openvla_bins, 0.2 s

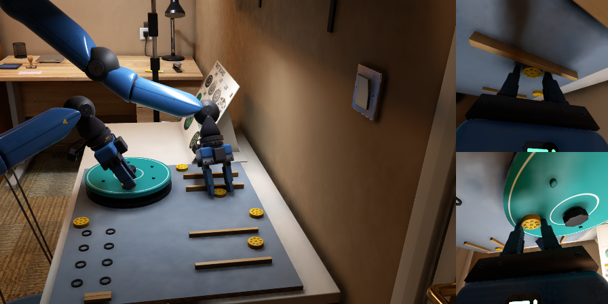R -262 74 1155, 46 78 43, -19 -39 90, 36. L -21 106 1229, 18 98 -7, 90 -14 41, 47. Base. Camera 1388, 4 -92 -39

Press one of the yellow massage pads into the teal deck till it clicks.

128 128 128 128 128 128 72 128 128 128 128 128 128 127 128 128 128
